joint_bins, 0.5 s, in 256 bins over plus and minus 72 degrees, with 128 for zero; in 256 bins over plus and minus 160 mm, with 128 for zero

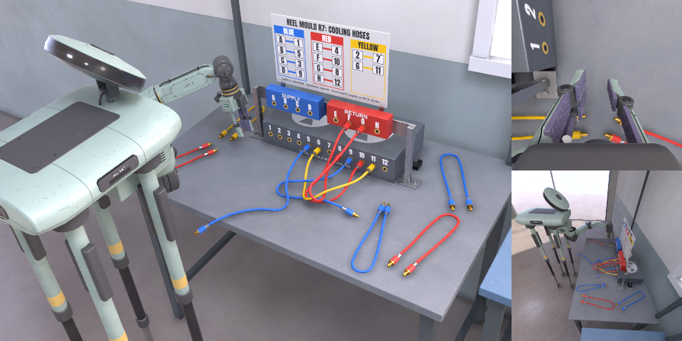R joints -64 92 75 104 -105 -95 47, 701 55 104, 0 -21 -98, -100 -1 0, 30. Torso joints 614. Base. Camera -596 -1094 1210, 61 52 -60, 59 -80 -11

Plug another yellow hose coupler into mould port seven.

120 134 137 118 121 120 214 65 129 128 128 128
